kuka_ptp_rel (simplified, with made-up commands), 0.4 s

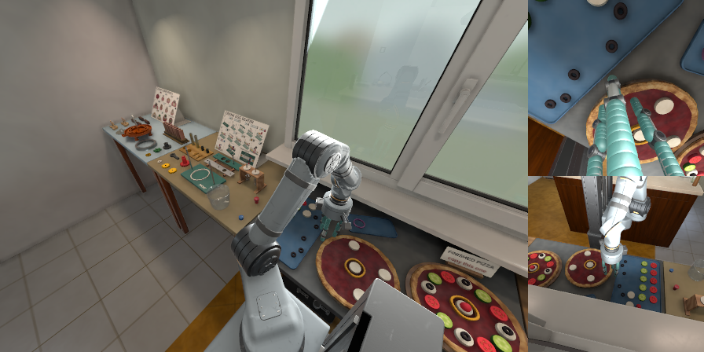R joints 35 69 31 109 -13 48 -116, 105 -429 71, 0 2 -100, 0 -100 -2, 51. Torso joints 735. Base. Camera -4 104 760, 51 -59 -63, -76 -65 0

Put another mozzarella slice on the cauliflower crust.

PTP_REL {A1 -0.40, A2 -12.62, A3 7.11, A4 -13.19, A5 -1.73, A6 6.74, A7 8.13}
